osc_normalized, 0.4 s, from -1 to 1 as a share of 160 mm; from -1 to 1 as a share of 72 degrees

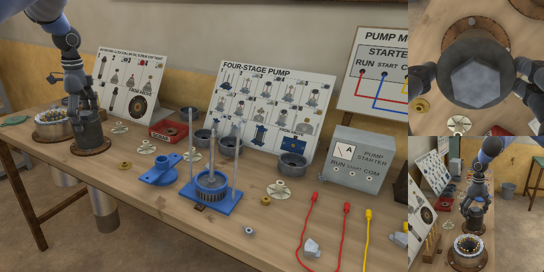R 676 178 108, 0 0 -100, 65 76 0, 93, tips 0 -59 176, 15 56 178, -15 57 178. Camera 407 -684 486, 62 63 -48, 72 -69 2

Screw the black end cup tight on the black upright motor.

[0.003, -0.001, 0.324, 0.000, 0.000, 0.000, -0.66, 0.000, -0.092, 0.000, 0.000, 0.099, 0.001, 0.000, 0.090, 0.001]
